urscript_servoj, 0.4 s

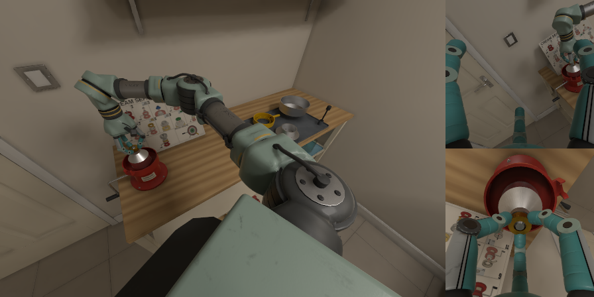R joints 93 24 -89 66 -127 114 121, 616 -175 195, 0 -1 -100, 45 89 -1, 25, tips 0 -20 147, 18 10 146, -18 11 146. L joints 66 59 -15 143 -132 79 -68, 441 187 518, 80 -60 -9, -60 -80 3, 142, tips 0 82 147, 71 -41 147, -71 -41 147. Torso joints 376. Base. Head -52 45. Camera 76 -63 613, 43 -56 -71, -79 -62 0
servoj([1.6215, 0.4172, -1.5550, 1.1496, -2.2099, 1.9924, 2.1128]) # right
rq_move(210) # right
set_thumb([0.000, -0.020, 0.147]) # right
set_index([0.018, 0.010, 0.146]) # right
set_middle([-0.018, 0.011, 0.146]) # right
servoj([1.1479, 1.0363, -0.2591, 2.4978, -2.3114, 1.3843, -1.1921]) # left
rq_move(0) # left
set_thumb([0.000, 0.082, 0.147]) # left
set_index([0.071, -0.041, 0.147]) # left
set_middle([-0.071, -0.041, 0.147]) # left
set_torso([0.376])
set_base([0.000, 0.000, 0.0000])
set_head([-0.9061, 0.7870])

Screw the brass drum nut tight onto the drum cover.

servoj([1.5604, 0.4159, -1.4459, 1.1534, -2.3370, 2.0664, 2.5666]) # right
rq_move(237) # right
set_thumb([0.000, -0.003, 0.139]) # right
set_index([-0.003, 0.000, 0.134]) # right
set_middle([-0.001, -0.002, 0.136]) # right
servoj([1.1229, 1.0397, -0.2519, 2.5071, -2.3185, 1.3726, -1.1887]) # left
set_torso([0.381])
set_head([-0.9045, 0.7869])
